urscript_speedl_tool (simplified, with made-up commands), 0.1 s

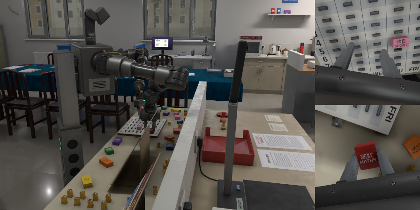R -48 608 1585, -4 99 11, 95 0 32, 37. L -98 600 1827, 12 99 -7, -55 1 -84, 54. Base. Camera 678, 0 28 96, 100 0 0

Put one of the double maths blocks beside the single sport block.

right: speedl(in_tool([0.156, 0.016, 0.002, -0.16, -0.03, 1.60]), a=5)
right: rq_move(189)
left: speedl(in_tool([-0.108, -0.217, -0.013, -0.04, -0.27, 1.04]), a=5)
left: rq_move(129)
set_base([0.000, 0.000, 0.00])
